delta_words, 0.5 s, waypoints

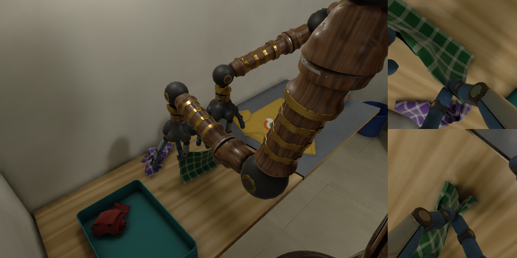R 72 664 912, -3 100 4, 47 5 -88, 0, tips 0 -8 179, 116 0 177, 1 10 180, -116 0 177. L -97 663 786, -3 100 4, 43 5 -90, 0, tips 0 7 181, 116 0 177, 0 -12 181, -116 0 177. Base. Camera 778, -4 57 82, 100 8 0

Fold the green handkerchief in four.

R right 7 up 49 away 8 tipaway 3 ccw 2 tipleft 2t500531476i500500500m499454461r500500499 L right 6 up 50 near 3 tipaway 3 ccw 2 tipleft 3t500464474i500500500m500549459r500500500 B500500500
